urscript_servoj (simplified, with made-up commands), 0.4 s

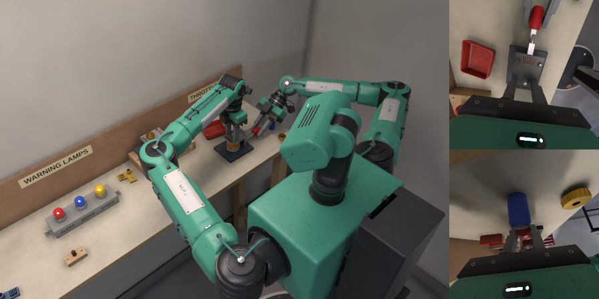R joints 76 70 -82 101 -52 63 -69, 560 -292 27, 3 74 -68, -100 4 0, 28. L joints 93 -6 -86 72 91 -95 -13, 566 -169 80, 0 0 -100, -100 3 0, 30. Torso joints 558. Base. Camera -247 549 1041, 55 -46 -69, -66 -75 -2
right: servoj([1.3226, 1.2137, -1.4324, 1.7612, -0.9137, 1.0928, -1.2057])
right: rq_move(189)
left: servoj([1.6230, -0.1018, -1.4953, 1.2574, 1.5946, -1.6502, -0.2340])
left: rq_move(185)
set_torso([0.558])
set_base([0.000, 0.000, 0.0000])

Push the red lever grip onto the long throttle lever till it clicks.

right: servoj([1.3243, 1.2163, -1.4308, 1.7643, -0.9134, 1.0898, -1.1980])
right: rq_move(161)
left: servoj([1.6229, -0.1013, -1.4953, 1.2582, 1.5944, -1.6500, -0.2338])
set_base([0.000, 0.000, 0.0001])
